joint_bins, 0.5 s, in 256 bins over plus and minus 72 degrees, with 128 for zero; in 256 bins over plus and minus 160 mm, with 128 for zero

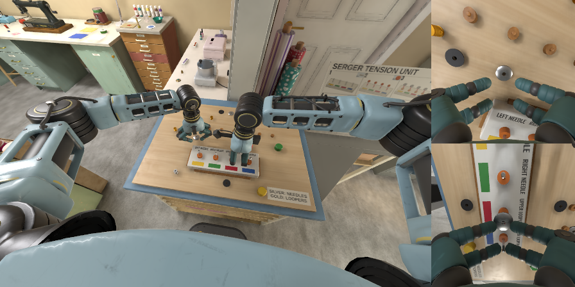R joints 94 24 -102 108 90 -79 83, 397 -31 89, 0 0 -100, 100 0 0, 17, tips 19 -16 109, 19 17 109, -19 11 107, -19 -11 107. L joints 78 39 -92 95 -101 81 -14, 488 154 33, 0 0 -100, 34 -94 0, 31, tips 19 23 109, 19 -24 109, -19 -23 109, -19 23 109. Torso joints 719. Base. Head 9 56. Camera 125 11 557, 55 8 -83, 15 -99 0

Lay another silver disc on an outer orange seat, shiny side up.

128 129 128 129 128 128 128 6 128 128 128 128 129 129 128 128 128 128 128 128 128 128 128 128 128 128 128 70 128 128 128 128 128 128 128 128 128 128 128 128 128 128 128 128 128 128
